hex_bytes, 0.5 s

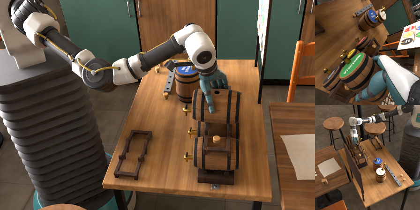R 117 677 874, 18 91 -36, 20 32 93, 96, tips 16 -13 123, 21 109 122, 4 108 126, -12 107 121, -28 104 102. Base. Camera 918, -6 60 79, 100 10 0

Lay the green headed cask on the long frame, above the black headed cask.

8098288BF83D7BE7540DD7FF80C8008117EA80480080080080B816800800800800800800800
